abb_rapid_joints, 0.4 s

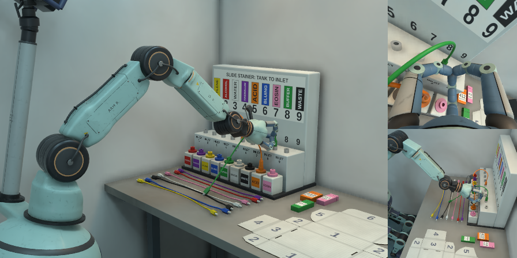R joints 9 32 90 -21 -26 107, 754 -78 207, 94 1 -33, 2 -100 2, 1, tips 0 -9 130, 7 4 130, -7 3 130. Torso joints 150. Base. Camera -595 -1218 610, 63 75 -21, 76 -65 0
MoveAbsJ [8.6,32.2,90.4,-21.1,-26.0,106.5], vmax, fine, tool0;
g_MoveTo 0.6;
Set_thumb [0.0,-8.9,130.1];
Set_index [7.4,4.1,130.0];
Set_middle [-6.8,3.2,129.8];
Set_torso [150.5];
Set_base [0.0,0.0,0.0];

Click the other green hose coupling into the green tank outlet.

MoveAbsJ [10.9,29.3,101.2,-16.9,-39.3,100.5], vmax, fine, tool0;
g_MoveTo 5.6;
Set_thumb [0.0,-10.8,132.9];
Set_index [9.3,5.0,133.1];
Set_middle [-9.8,5.0,132.8];
Set_base [0.0,-0.1,0.0];
